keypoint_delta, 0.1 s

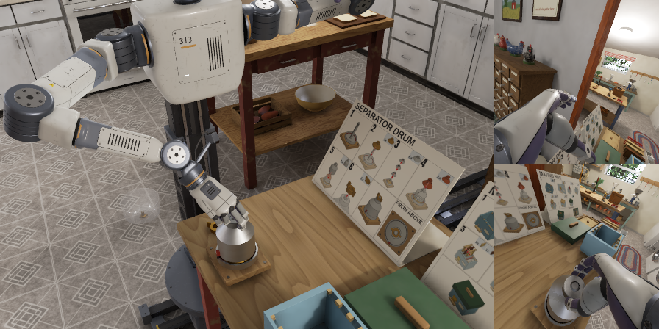R -71 756 837, 24 95 21, 70 -2 -72, 41, tips 15 18 125, 24 73 125, 6 74 125, -10 43 56, -22 41 51. L 263 300 1124, 3 53 -85, -96 24 11, 96, tips 15 12 123, 21 -106 124, 4 -106 125, -13 -107 122, -28 -104 102. Camera 913, -3 58 82, 100 5 0

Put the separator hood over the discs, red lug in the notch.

R500505500510499489490499511t501514498i499494499m500494498r500500500l500500500 L500500500
